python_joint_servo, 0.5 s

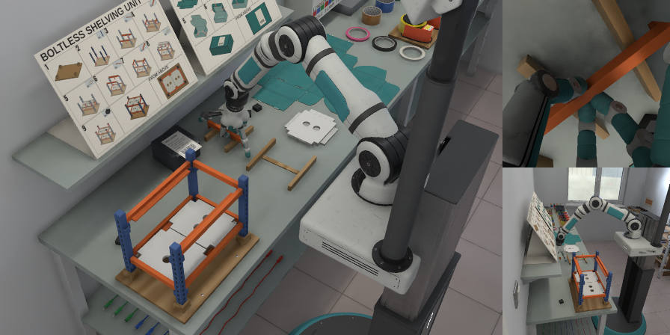R joints 18 60 84 -8 21 82, 687 -213 41, 23 -13 -96, -6 -99 12, 7, tips 0 -12 146, 105 -34 136, 6 9 146, -6 9 146, -104 -34 137. Torso joints 824. Base. Camera -273 1051 1417, 41 -59 -70, -82 -57 1
arm.servo_j([0.309, 1.039, 1.467, -0.139, 0.375, 1.431])
arm.gripper.move(0.007)
arm.move_thumb(0.000, -0.012, 0.146)
arm.move_index(0.105, -0.034, 0.136)
arm.move_middle(0.006, 0.009, 0.146)
arm.move_ring(-0.006, 0.009, 0.146)
arm.move_little(-0.104, -0.034, 0.137)
torso.move(0.824)
base.move(0.000, 0.000, 0.000)

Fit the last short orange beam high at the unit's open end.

arm.servo_j([0.309, 1.013, 1.482, -0.135, 0.385, 1.427])
arm.gripper.move(0.011)
arm.move_thumb(0.000, 0.015, 0.125)
arm.move_index(0.100, -0.033, 0.140)
arm.move_middle(-0.006, -0.009, 0.130)
arm.move_ring(0.006, -0.012, 0.129)
arm.move_little(-0.094, -0.030, 0.143)
